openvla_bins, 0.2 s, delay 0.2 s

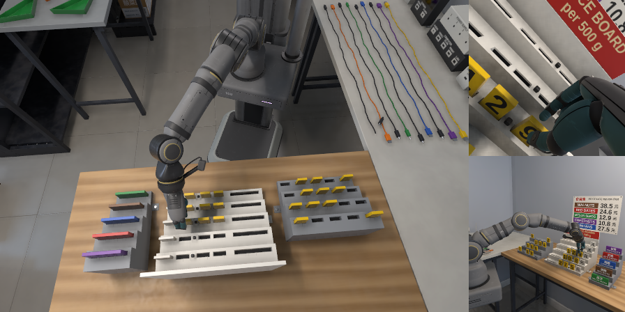R -136 176 683, 3 56 83, 6 82 -56, 9, tips 13 24 105, 13 55 105, 5 36 61. Base. Camera 1625, -1 -46 -89

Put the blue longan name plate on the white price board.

134 103 133 128 128 128 28 128 128 128 128 128 128 128 128 128 128 128 128
